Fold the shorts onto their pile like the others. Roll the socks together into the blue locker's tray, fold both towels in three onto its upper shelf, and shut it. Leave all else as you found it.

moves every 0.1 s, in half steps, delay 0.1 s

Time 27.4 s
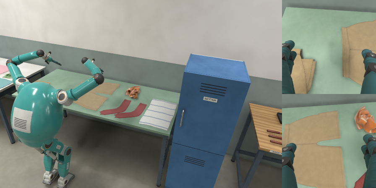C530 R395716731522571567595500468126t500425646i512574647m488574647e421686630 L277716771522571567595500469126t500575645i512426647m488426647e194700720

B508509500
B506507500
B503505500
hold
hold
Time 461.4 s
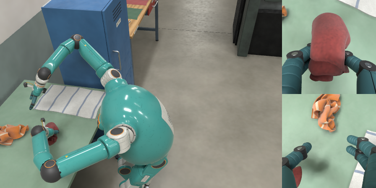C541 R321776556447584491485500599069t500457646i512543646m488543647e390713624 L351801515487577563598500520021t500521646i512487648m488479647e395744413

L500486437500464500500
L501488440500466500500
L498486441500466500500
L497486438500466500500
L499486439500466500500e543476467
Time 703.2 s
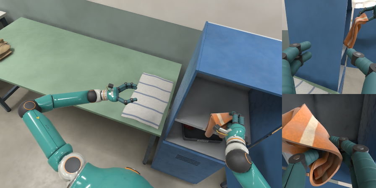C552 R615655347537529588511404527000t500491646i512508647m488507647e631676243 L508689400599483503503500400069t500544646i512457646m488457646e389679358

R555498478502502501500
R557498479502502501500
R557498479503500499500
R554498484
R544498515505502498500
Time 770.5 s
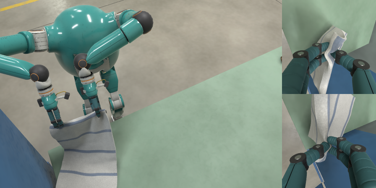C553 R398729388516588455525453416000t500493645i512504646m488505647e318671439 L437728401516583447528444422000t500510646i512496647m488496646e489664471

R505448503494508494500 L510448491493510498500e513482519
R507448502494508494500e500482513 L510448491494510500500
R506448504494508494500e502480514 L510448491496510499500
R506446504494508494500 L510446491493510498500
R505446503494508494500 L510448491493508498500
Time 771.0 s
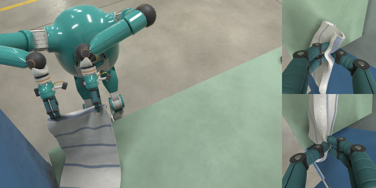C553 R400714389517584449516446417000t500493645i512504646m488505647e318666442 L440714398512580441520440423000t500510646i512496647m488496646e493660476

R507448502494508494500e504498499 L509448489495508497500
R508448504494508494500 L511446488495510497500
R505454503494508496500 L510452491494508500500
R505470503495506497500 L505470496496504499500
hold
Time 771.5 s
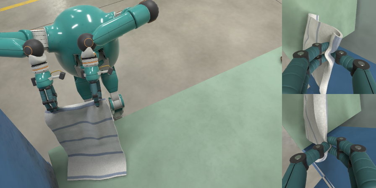C553 R401701390518581443508442419000t500493645i512504646m488505647e319664443 L442701395509577436514436425000t500510646i512496647m488497646e495658480

hold
hold
hold
hold
hold
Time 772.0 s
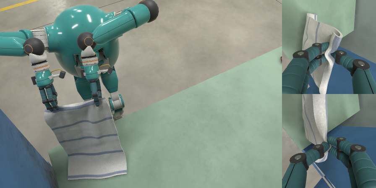C553 R401701390517580443507441419000t500493645i512504646m488505647e319664443 L442701395509577436514436425000t500510646i512496647m488497646e495658479

hold
hold
hold
hold
hold
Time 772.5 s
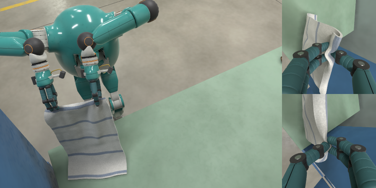C553 R401701390517580443507441419000t500493645i512504646m488505647e319664443 L442701395509577436514436425000t500510646i512496647m488497646e495658479

hold
hold
hold
hold
R502480512503508497500e506498498 L501480497497510499500
R503460522504518494500e515494495 L502460493493520498500
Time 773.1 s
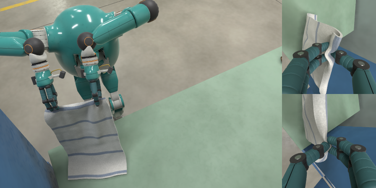C553 R401700390517581443505442419000t500493645i512504646m488505647e320664442 L442700395508576436511435425000t500510646i512496647m488497646e496658480

R503452528504522494500e522490495 L502452493491522497500
R505454528505522496500e523490494 L502454493492522496500
R504454524507522496500 L499454492492522494500
R504454524506522494500 L499454492492522494500
R502452527504522494500 L502454493492522496500
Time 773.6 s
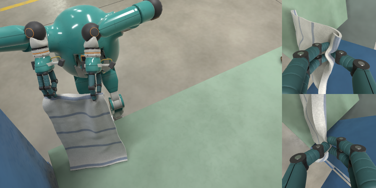C553 R402686398509583445483447417000t500493645i512504646m488505647e326660442 L441686393496571429491429430000t500510646i512496647m488497646e500657483

R503452528504522494500 L502454493492524496500
R504452526504522494500 L502454493491522497500
R506456523506522494500 L499456492491522497500
R507470521508522493500 L497470490494522496500
R508484518512520492500 L494484489497522497500
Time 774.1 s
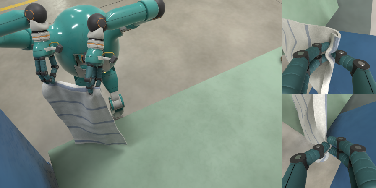C553 R403675404503585448465452419000t500493645i512504646m488505647e333654445 L441675391484566427476426438000t500510646i512496647m488497646e502658484

R509490516514520491500 L492492490496522499500
R509490516513520489500 L495492491495522497500
R512492517513520489500 L495492491495522497500
R510490518513520489500e515488508 L493492492497520497500
R509490516513520489500 L492492490497520499500
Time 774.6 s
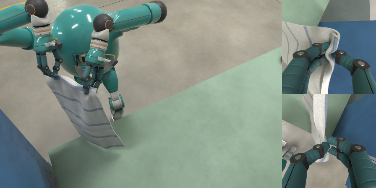C553 R406673409503591459446467423000t500493645i512504646m488505647e337652446 L439673388471564429463424446000t500510646i512496647m488497646e504662481

R509490516513520489500 L492490490496522499500
R509492516513522489500 L492492490495522497500
R510492518513522489500 L492492490497522497500
R509490516514520491500 L494492489497522497500
R509490514513518489500 L495492491495520497500
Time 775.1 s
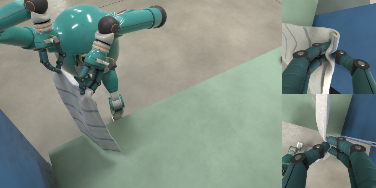C553 R408671414505595470429482432000t500493645i512504646m488505647e341650446 L437671385459563434451424458000t500510646i512496647m488497646e503666478

R513494513513518487500 L494496494496520499500
R514498510514518485500 L492498494498518501500
R513500506513516483500 L492500494497518499500
R510500505513516481500 L492500494497518499500
R513500506513516481500 L492500494497518499500
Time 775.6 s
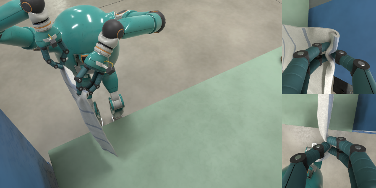C553 R412670416515597481417501444000t500493645i512504646m488505647e341651446 L435670384448562441444423469000t500510646i512496647m488497646e502669474

R513500508513516483500 L492500494498518501500
R513500508513516483500 L494500494500518500500
R513500506513514483500 L492500494497518499500
R513500506513514483500 L492500494497518499500
R513500508513516483500e484504501 L492500494497518499500
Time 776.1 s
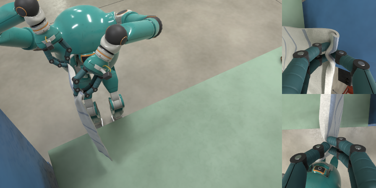C553 R416670419529595490412523459000t500493645i512504646m488505647e338653444 L432670382439561450439423481000t500510646i512496647m488497645e498672470

R513500508513516481500 L494500494499518498500
R511500507513516483500 L492500496499516498500
R505500503510510491500 L495500497498510501500
hold
L501498502500500500500
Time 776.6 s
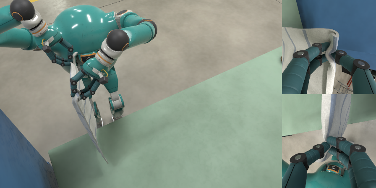C553 R418670420537593494411534470000t500493645i512504646m488505647e335654444 L431670381434561456437423488000t500510646i512496647m488498645e494673467

R501500502
L498500501
hold
hold
hold
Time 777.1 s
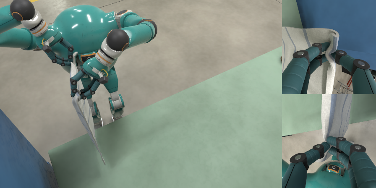C553 R418670420537593494411534469000t500493645i512504646m488505647e335654444 L431670382435561456437424488000t500510646i512496647m488498645e493673467

hold
hold
hold
hold
hold
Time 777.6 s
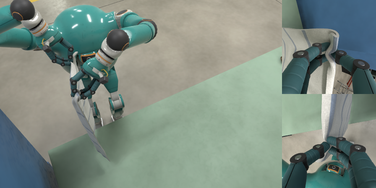C553 R418670420537593494411534469000t500493645i512504646m488505647e335654444 L431670382435561456437424488000t500510646i512496647m488498645e493673467

hold
hold
hold
hold
B501504503
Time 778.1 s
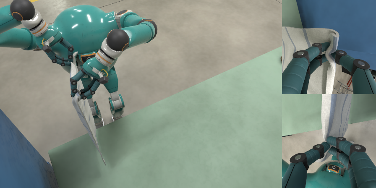C553 R418670420537593494411534469000t500493645i512504646m488505647e335654444 L431670382435561456437424488000t500510646i512496647m488498645e493673467

B503511509
B505518516
B506524521
B507529525
B508532527
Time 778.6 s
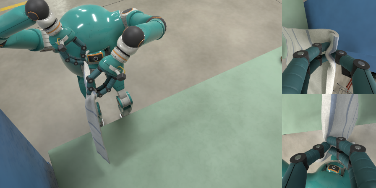C553 R439670422538593497414534463000t500493645i512504646m488505647e352654441 L455670385438561451438424483000t500510646i512496647m488498645e508673474

B509533527
L502500499 B508531526
B507528524
B506523520
R496498501499500498500 B504516514
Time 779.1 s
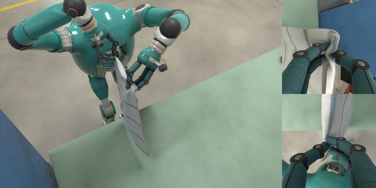C553 R465670427538593500417534455000t500493645i512504646m488505647e377654437 L484670391442561446440423478000t500510646i512496647m488497645e530673485

R496500499 B502509508
hold
hold
hold
hold
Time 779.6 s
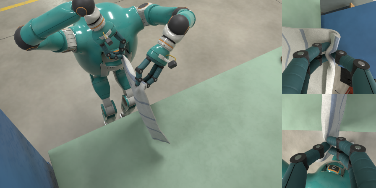C553 R466670428538592501418534455000t500493645i512504646m488505647e381654437 L485670392443561445439424477000t500510646i512496647m488497645e533673487

hold
hold
hold
hold
hold
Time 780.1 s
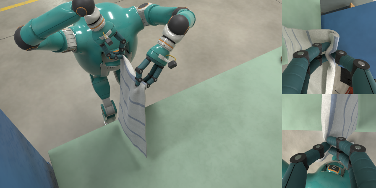C553 R467670428538592501418534455000t500493645i512504646m488505647e381654437 L486670392443561445440424477000t500510646i512496647m488497645e533673487

hold
hold
hold
hold
hold
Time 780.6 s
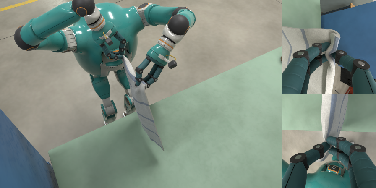C553 R467670428538592501418534455000t500493645i512504646m488505647e381654437 L486670392443561445440424477000t500510646i512496647m488497645e533673487

hold
hold
hold
hold
hold
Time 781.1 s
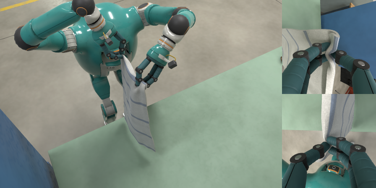C553 R467670428538592501418534455000t500493645i512504646m488505647e381654437 L486670392443561445440424477000t500510646i512496647m488497645e533673487

hold
hold
hold
hold
hold
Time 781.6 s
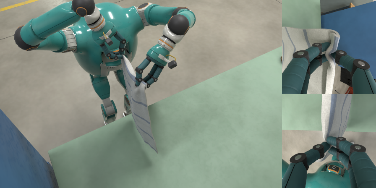C553 R467670428538592501418534455000t500493645i512504646m488505647e381654437 L486670392443561445440424477000t500510646i512496647m488497645e533673487

hold
hold
hold
hold
hold
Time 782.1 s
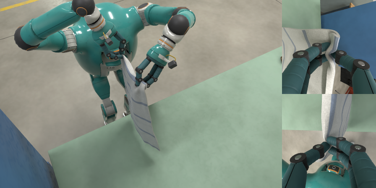C553 R467670428538592501418534455000t500493645i512504646m488505647e381654437 L486670392443561445440424477000t500510646i512496647m488497645e533673487

hold
hold
hold
hold
hold
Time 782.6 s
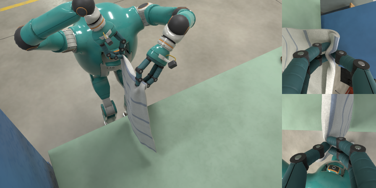C553 R467670428538592501418534455000t500493645i512504646m488505647e381654437 L486670392443561445440424477000t500510646i512496647m488497645e533673487

hold
hold
hold
hold
hold
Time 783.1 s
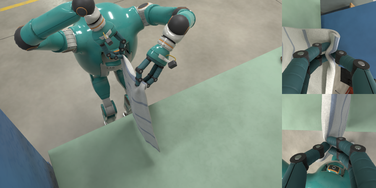C553 R467670428538592501418534455000t500493645i512504646m488505647e381654437 L486670392443561445440424477000t500510646i512496647m488497645e533673487

hold
hold
hold
hold
hold
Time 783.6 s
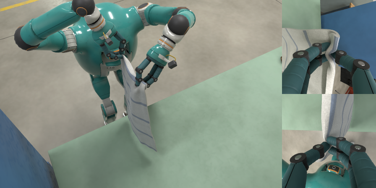C553 R467670428538592501418534455000t500493645i512504646m488505647e381654437 L486670392443561445440424477000t500510646i512496647m488497645e533673487

hold
hold
hold
hold
hold
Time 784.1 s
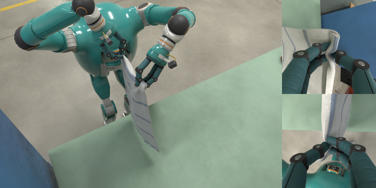C553 R467670428538592501418534455000t500493645i512504646m488505647e381654437 L486670392443561445440424477000t500510646i512496647m488497645e533673487

hold
hold
hold
hold
hold
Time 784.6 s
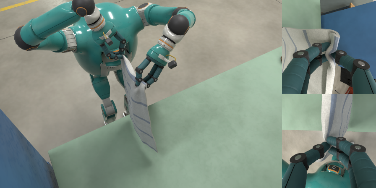C553 R467670428538592501418534455000t500493645i512504646m488505647e381654437 L486670392443561445440424477000t500510646i512496647m488497645e533673487

hold
hold
hold
hold
hold
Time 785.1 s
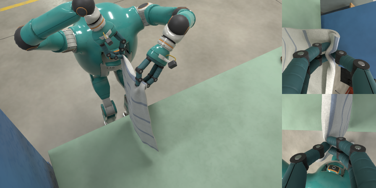C553 R467670428538592501418534455000t500493645i512504646m488505647e381654437 L486670392443561445440424477000t500510646i512496647m488497645e533673487

hold
hold
hold
hold
hold
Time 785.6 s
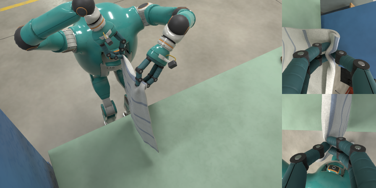C553 R467670428538592501418534455000t500493645i512504646m488505647e381654437 L486670392443561445440424477000t500510646i512496647m488497645e533673487

hold
hold
hold
hold
hold
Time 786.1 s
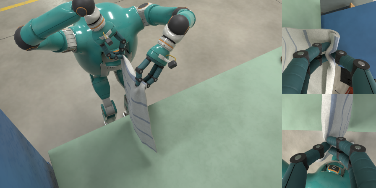C553 R467670428538592501418534455000t500493645i512504646m488505647e381654437 L486670392443561445440424477000t500510646i512496647m488497645e533673487

hold
hold
hold
hold
hold
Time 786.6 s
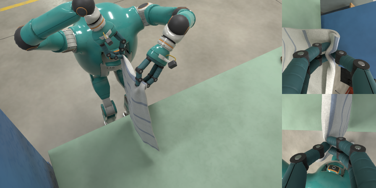C553 R467670428538592501418534455000t500493645i512504646m488505647e381654437 L486670392443561445440424477000t500510646i512496647m488497645e533673487

hold
R501504502 L503508501502500499500
R503506501503500501500e504508492 L503516501504500499500
R503508501e507510489 L504520501505502496500
R503508503e507510489 L504520501505502496500
